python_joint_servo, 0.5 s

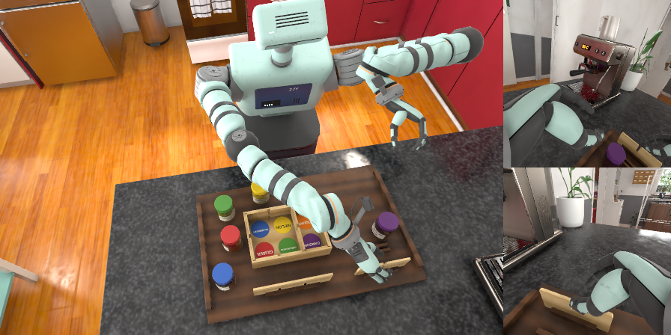R joints 113 14 -68 31 -99 50 -143, 729 147 98, -4 68 -73, 100 6 0, 28, tips 13 19 104, 18 60 105, 4 59 105. L joints 136 88 -81 136 -157 122 -61, 506 232 244, 79 -29 -54, -35 -94 0, 27, tips 13 -20 104, 18 -59 105, 3 -59 105. Torso joints 142. Base. Camera 928 -144 856, -56 1 -83, 10 99 -5
right.servo_j([1.968, 0.242, -1.187, 0.543, -1.736, 0.881, -2.488])
right.gripper.move(0.028)
right.move_thumb(0.013, 0.019, 0.104)
right.move_index(0.018, 0.060, 0.105)
right.move_middle(0.004, 0.059, 0.105)
left.servo_j([2.374, 1.535, -1.417, 2.371, -2.732, 2.131, -1.069])
left.gripper.move(0.027)
left.move_thumb(0.013, -0.020, 0.104)
left.move_index(0.018, -0.059, 0.105)
left.move_middle(0.003, -0.059, 0.105)
torso.move(0.142)
base.move(0.000, 0.000, 0.000)

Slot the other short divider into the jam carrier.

right.servo_j([1.964, 0.240, -1.183, 0.539, -1.730, 0.883, -2.507])
right.move_index(0.018, 0.060, 0.106)
left.move_thumb(0.013, -0.019, 0.104)
left.move_index(0.018, -0.060, 0.105)
left.move_middle(0.004, -0.059, 0.105)
